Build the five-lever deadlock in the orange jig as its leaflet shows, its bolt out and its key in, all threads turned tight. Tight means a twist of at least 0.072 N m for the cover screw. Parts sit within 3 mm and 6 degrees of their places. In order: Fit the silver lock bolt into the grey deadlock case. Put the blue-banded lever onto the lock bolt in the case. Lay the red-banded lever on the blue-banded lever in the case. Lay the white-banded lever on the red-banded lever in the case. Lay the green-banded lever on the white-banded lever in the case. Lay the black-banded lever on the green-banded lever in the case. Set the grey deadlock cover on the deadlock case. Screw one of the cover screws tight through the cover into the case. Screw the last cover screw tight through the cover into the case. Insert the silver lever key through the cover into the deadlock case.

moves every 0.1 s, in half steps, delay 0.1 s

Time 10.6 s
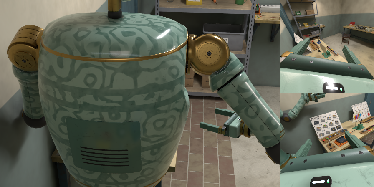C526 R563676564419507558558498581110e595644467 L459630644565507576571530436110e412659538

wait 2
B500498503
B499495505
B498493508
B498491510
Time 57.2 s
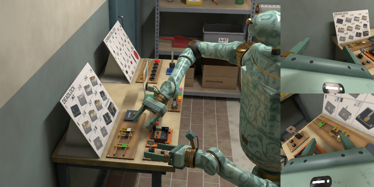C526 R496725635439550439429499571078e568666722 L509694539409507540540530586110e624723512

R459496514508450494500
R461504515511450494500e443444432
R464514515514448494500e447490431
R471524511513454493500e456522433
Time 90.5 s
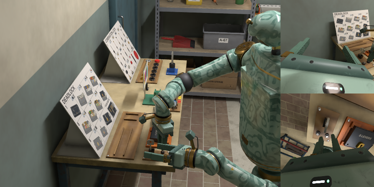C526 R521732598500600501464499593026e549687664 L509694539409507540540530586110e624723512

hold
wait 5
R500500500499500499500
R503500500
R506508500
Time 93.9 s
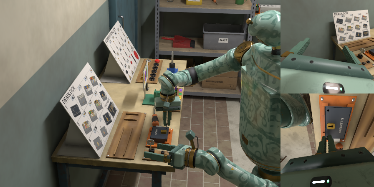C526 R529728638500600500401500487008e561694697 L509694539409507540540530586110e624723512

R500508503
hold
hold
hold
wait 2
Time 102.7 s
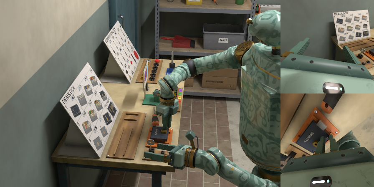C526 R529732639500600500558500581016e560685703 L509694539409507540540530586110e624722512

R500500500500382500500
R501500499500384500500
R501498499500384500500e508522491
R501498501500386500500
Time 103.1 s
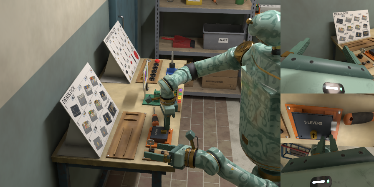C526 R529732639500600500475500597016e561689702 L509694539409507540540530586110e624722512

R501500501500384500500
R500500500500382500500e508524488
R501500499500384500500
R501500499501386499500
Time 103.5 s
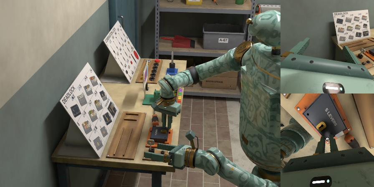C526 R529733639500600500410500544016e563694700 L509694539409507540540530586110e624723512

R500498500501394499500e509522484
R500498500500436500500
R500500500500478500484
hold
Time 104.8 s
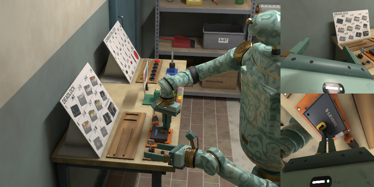C526 R528732639500600499420500561008e563693700 L509694539409507540540530586110e624723512

R503500500500616500500
R503500500500616500500e495482506
R503500500500616500500
R504500498500616500500
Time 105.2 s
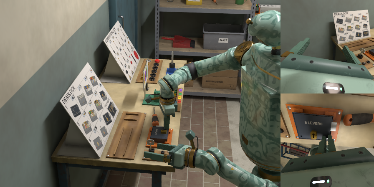C526 R528732639500600500494500600008e561689702 L509694539409507540540531586110e624722512

R504500498500616500500
R504500498500616500500e493486504
R504502498499616499500
R503502497499616499500
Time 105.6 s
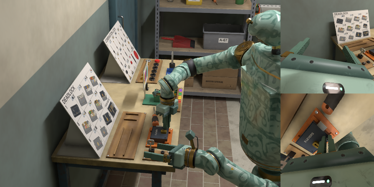C526 R528732639499600500573500569008e560684704 L509694539409507540540530586110e624722512

R503502497500616500500
R503502497500614500500
R500502497499614501500e497490503
R500502497499616501500
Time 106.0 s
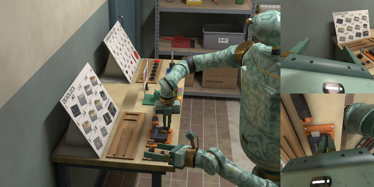C526 R529732639500600501600500490008e558680704 L509694539409507540540531586110e624723512

R500502497499616501500
R499502499499616501500
R499502499499616501500
R499502499500616500500
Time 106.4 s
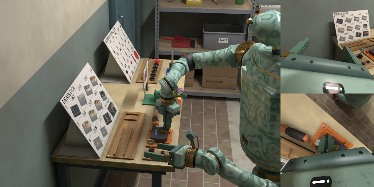C526 R529732639500600500557500418008e557677705 L509694539409507540540530586110e624723512

R497502500501614501500
R499502501501616501500e497492500
R499502501500616503500
R499502501500604503500
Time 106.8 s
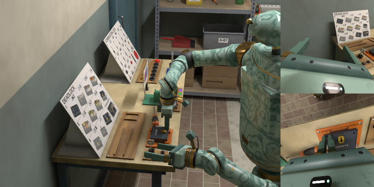C526 R529732639501600500475500403008e556674705 L509694539409507540540530586110e624723512

R499502501500564500500
R499502504500524500500
hold
hold
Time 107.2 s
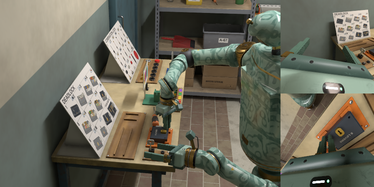C526 R529732638501600499431500427008e556672705 L509694539409507540540530586110e624723512

R500500500500500500500
hold
hold
hold
R501500501500500500510
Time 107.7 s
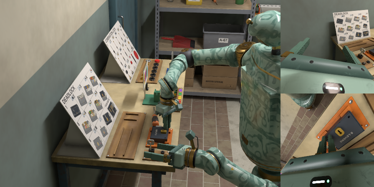C526 R529732639501600499431500428008e556672705 L509694539409507540540530586110e624723512

R501500501500500500508
hold
hold
R500498500501494501500
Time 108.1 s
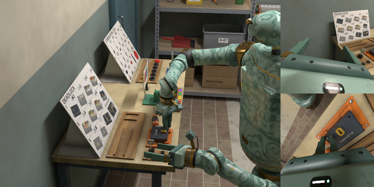C526 R529732639501600499431500428016e556673706 L509694539409507540540530586110e624723512

R499500501501454501500
R499500501500410500500
R501500501500390500500
R500500500500384500500
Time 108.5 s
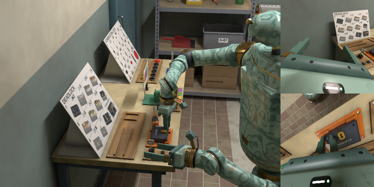C526 R528732639500600500468500405016e556673705 L509694539409507540540530586110e624723512

R500498500501386499500
R501498499501384499500
R503498500500384500500e506520497
R501500501500384500500
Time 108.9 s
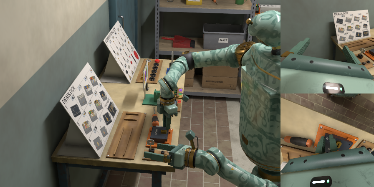C526 R529732639500600500551500414016e557676705 L509694539409507540540530586110e624723512

R500500500500384500500
R500500500500384500500
R501500499500384500500
R500498500500384500500e505520494
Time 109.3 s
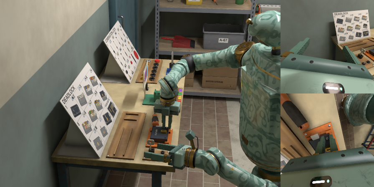C526 R529732639500600500598500482016e558680705 L509694539409507540540530586110e624723512

R500498500501382499500
R500500500501382499500
R501500499500386500500
R503500500500384500500
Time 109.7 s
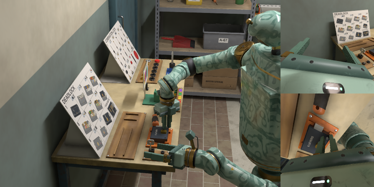C526 R528732639500600500577500564016e559683704 L509694539409507540540530586110e624723512

R500498500500384500500e508522494
R500500500500382500500
R500500500500384500500
R501498499500384500500
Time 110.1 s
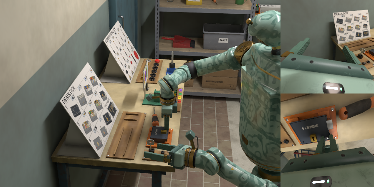C526 R528733639500600500501500600016e561688702 L509694539409507540540530586110e624723512

R503498500500384500500e508524491
R501500501500384500500
R500500500500382500500
R500498500500384500500e510522487
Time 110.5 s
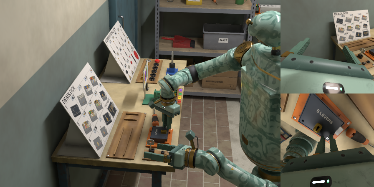C526 R529732639500600500425500566016e562692701 L509694539409507540540530586110e624723512

R500500500501384499500
R501500499501390499500
R501500499500426500500
R500500500500472500484
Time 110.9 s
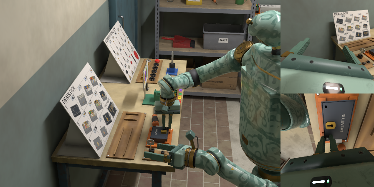C526 R529732639500600500400500490016e564696698 L509694539409507540540530586110e624723512

hold
hold
hold
R500498500500506500500
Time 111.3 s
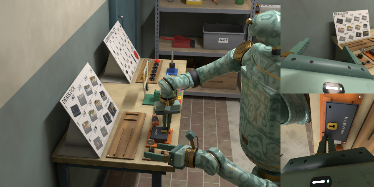C526 R528733639500600500401500484008e564697698 L509694539409507540540530586110e624723512

R501498501500544500500e499496504
R501498501499590501500
R501500501499614501500
R501500501500616500500
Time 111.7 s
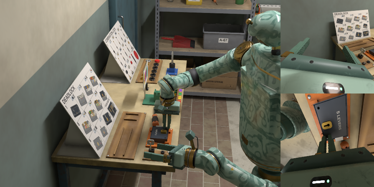C526 R528733639500600500404500527008e564696699 L509694539409507540540530586110e624723512

R503500500500618500500e492478509
R503500500500616500500
R503500500500618500500
R503500500500616500500
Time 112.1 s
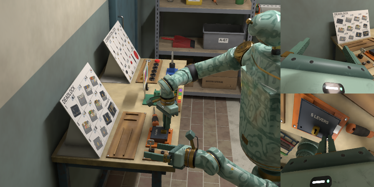C526 R528733639500600500460500592008e562691701 L509694539409507540540530586110e624722512

R503500500500614500500e493484504
R503500500500616500500
R503500500500616500500
R503500500500616500500
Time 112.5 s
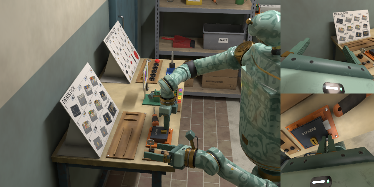C526 R528733639500600500543500590008e560686703 L509694539409507540540530586110e624723512

R503500500500616500500
R501500499500616500500e494488503
R501500499499616501500
R501500499499616501500
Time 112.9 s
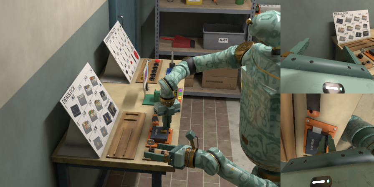C526 R529733639500600500597500526008e559682704 L509694539409507540540530586110e624723512

R501500499500614500500
R501500499500616500500
R500500500499616501500
R500500500499616501500e499490501
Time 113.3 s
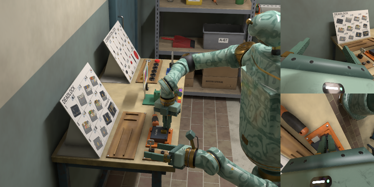C526 R529733639500600500583500444008e558679705 L509694539409507540540530586110e624723512

R500500500500616500500
R500500500501616501500
R499500501501614501500
R499500501500618503500
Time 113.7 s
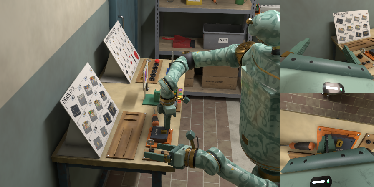C526 R529733639501600500512500401008e557676705 L509694539409507540540530586110e624723512

R499500501500618503500
R499500501501612501500
R499500501501574501500
hold
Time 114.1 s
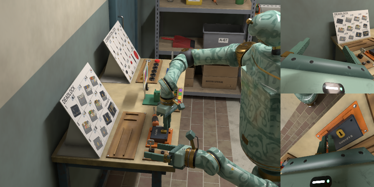C526 R529733639501600500436500423008e556672705 L509694539409507540540530586110e624723512

hold
hold
R500500503500500500510
R500500503500500500508
hold
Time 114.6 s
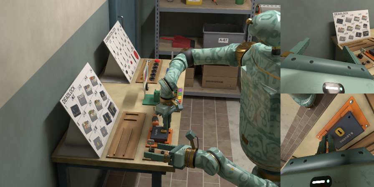C526 R529733639500600500432500427008e556672705 L509694539409507540540530586110e624723512

hold
R500500500501478501500e501510499
R500500500500434500500
R500500500500398500500
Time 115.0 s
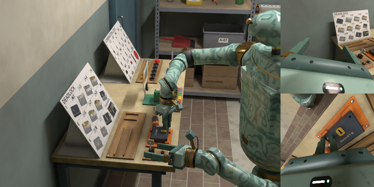C526 R529733639500600500436500423016e556672705 L509694539409507540540530586110e624723512

R500500500500386500500
R501500499500384500500
R503500500501386499500
R503498500501384499500
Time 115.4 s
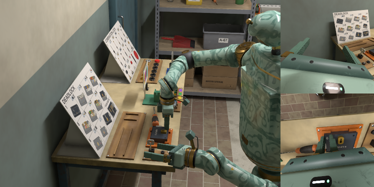C526 R528732639500600500510500401016e557675705 L509694539409507540540530586110e624723512

R501500499501382499500e506522497
R500500500500384500500
R500500500500386500500
R501500501500384500500
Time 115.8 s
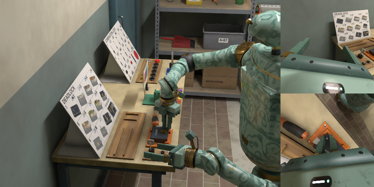C526 R529732639500600500582500443016e558679705 L509694539409507540540530586110e624723512

R501498501500382500500
R501498499501384499500
R500500500501386499500e507522493
R500500500500384500500
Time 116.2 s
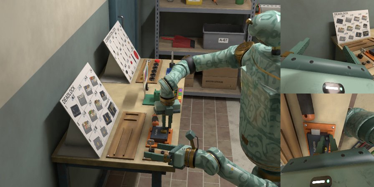C526 R529732639500600500597500526016e559681704 L509694539409507540540530586110e624723512

R501500499500382500500
R501498499500384500500
R500500500500384500500
R500500500500384500500e508524494
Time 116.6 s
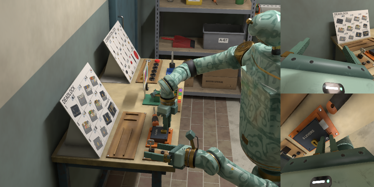C526 R529732639500600500543500590016e560686703 L509694539409507540540530586110e624723512

R501500501500384500500
R501498499500384500500
R500498500500384500500
R503500500501384499500e510524490
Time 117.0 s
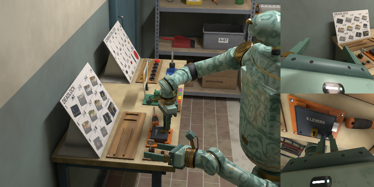C526 R528732639500600500459500591016e562690702 L509694539409507540540530586110e624723512

R500500500500384500500
R500500500500382500500
R500500500500384500500e510524487
R501498499500408500500
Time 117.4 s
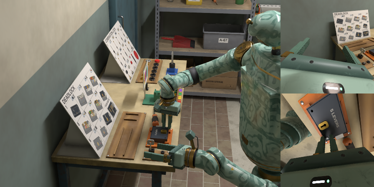C526 R529733639500600500404500527016e564695700 L509694539409507540540530586110e624723512

R501500499500450500500
R500500500500486500484
hold
hold
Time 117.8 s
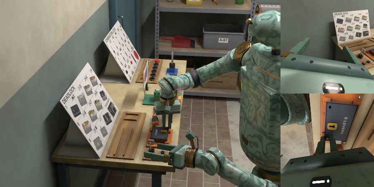C526 R529733639500600500401500484008e565698698 L509694539409507540540530586110e624723512

hold
R501498501500522500500
R501498501500568500500
R501500501500604500500e492480509
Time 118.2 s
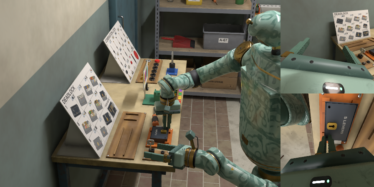C526 R528733639500600500400500491008e565697698 L509694539409507540540530586110e624723512

R501500501500616500500
R501500501500616500500
R503500500500618500500
R503500500500618500500e492482506
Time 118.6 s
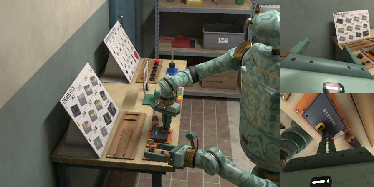C526 R528733639500600500424500565008e563692701 L509694539409507540540530586110e624723512

R503500500500618500500
R503500500500616500500
R503500500500616500500
R503500500500616500500
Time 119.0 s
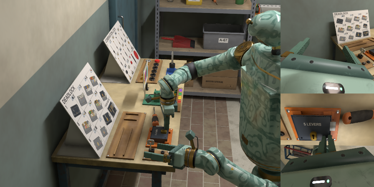C526 R528733639500600500502500600008e561688703 L509694539409507540540530586110e624723512

R503500500500616500500e494486503
R503500500500614500500
R501500499500616500500
R501500499500616500500
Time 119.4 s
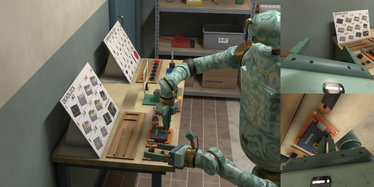C526 R528733639500600500576500564008e560684704 L509694539409507540540530586110e624723512

R501500499500614503500
R501500499500616503500
R501500499500616500500e496490502
R501502499500616500500
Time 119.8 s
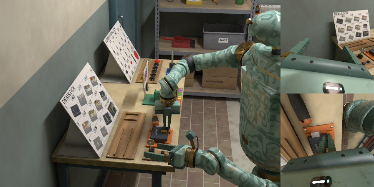C526 R529732639499600500599501484008e558680705 L509694539409507540540530586110e624723512

R500502500499616501500
R499502499499616501500
R499502499500616500500
R499502501500614500500
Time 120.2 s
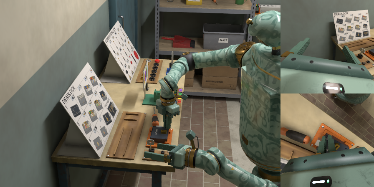C526 R529732639500600500551500414008e557677705 L510694539409507540540530586110e624723512

R499502501500614503500
R499502501500616503500e499492501
R497502503501616501500
R497502503500594500500
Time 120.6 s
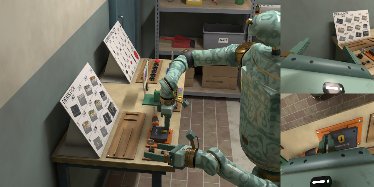C526 R529732639500600500468500405008e556674705 L509694539409507540540530586110e624723512

R499502501500550500500
R500502503
hold
hold
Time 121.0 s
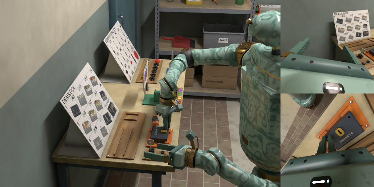C526 R529732639500600500431500427008e556672705 L509694539409507540540530586110e624723512

R500500500500500500500
hold
hold
hold
R501500501500500500510
R501500501500500500508
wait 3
